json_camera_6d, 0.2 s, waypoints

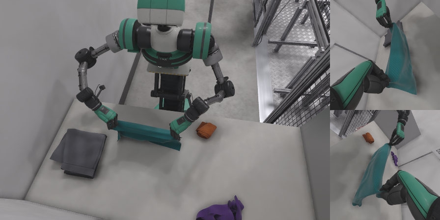R -283 77 1022, 3 68 73, 91 28 -30, 0, tips 14 40 124, 21 50 126, 4 50 125, -13 47 122, -28 49 109. L 63 124 964, 4 67 74, 96 -23 16, 0, tips 14 -45 123, 22 -51 126, 2 -50 127, -13 -47 122, -28 -49 110. Base. Camera 1950, -8 -49 -87
{"right": {"position": [-0.283, 0.077, 1.022], "rotation": [0.411, -0.676, 0.612, 0.911, 0.279, -0.304], "gripper": 0.000, "thumb": [0.014, 0.040, 0.124], "index": [0.021, 0.050, 0.126], "middle": [0.004, 0.050, 0.125], "ring": [-0.013, 0.047, 0.122], "little": [-0.028, 0.049, 0.109]}, "left": {"position": [0.063, 0.124, 0.964], "rotation": [-0.279, -0.703, 0.655, 0.960, -0.232, 0.160], "gripper": 0.000, "thumb": [0.014, -0.045, 0.123], "index": [0.022, -0.051, 0.126], "middle": [0.002, -0.050, 0.127], "ring": [-0.013, -0.047, 0.122], "little": [-0.028, -0.049, 0.110]}, "base": [0.000, 0.000, 0.000]}

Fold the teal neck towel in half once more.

{"right": {"position": [-0.279, 0.070, 1.040], "rotation": [0.411, -0.671, 0.618, 0.911, 0.278, -0.305], "gripper": 0.000, "thumb": [0.020, 0.077, 0.103], "index": [0.018, 0.026, 0.113], "middle": [0.004, 0.040, 0.119], "ring": [-0.013, 0.048, 0.122], "little": [-0.028, 0.049, 0.109]}, "left": {"position": [0.067, 0.116, 0.983], "rotation": [-0.278, -0.698, 0.660, 0.960, -0.229, 0.163], "gripper": 0.000, "thumb": [0.020, -0.079, 0.102], "index": [0.018, -0.028, 0.114], "middle": [0.005, -0.036, 0.119], "ring": [-0.013, -0.047, 0.122], "little": [-0.028, -0.049, 0.110]}, "base": [0.000, 0.000, 0.000]}
